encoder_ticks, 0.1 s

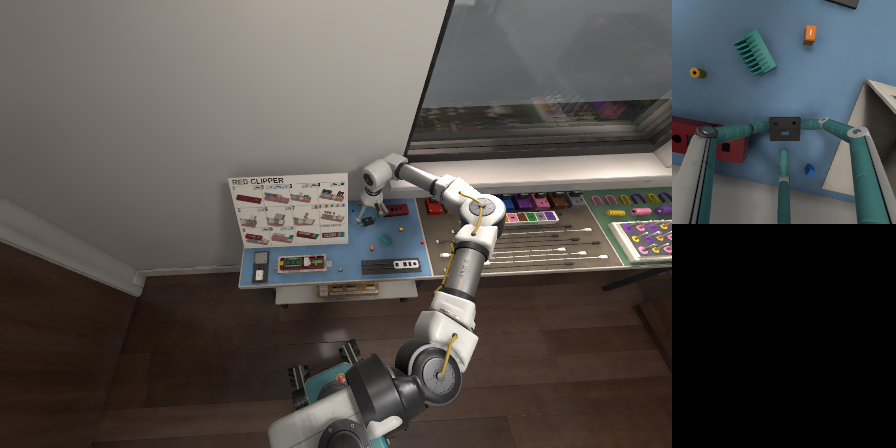R joints 106 55 -123 75 -77 69 141, 599 -383 11, 0 0 -100, 57 82 0, 49, tips 0 -31 199, 29 18 199, -24 14 198. Torso joints 306. Base. Head -22 60. Camera 100 -35 1011, 46 -19 -87, -38 -92 0
3252,2677,651,2904,1168,2839,3651,49,0,-31,199,29,18,199,-24,14,198,306,0,0,2048,1792,2732

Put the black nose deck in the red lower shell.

3256,2677,652,2906,1166,2842,3654,32,0,-26,198,22,13,198,-21,13,198,306,0,0,2048,1793,2732
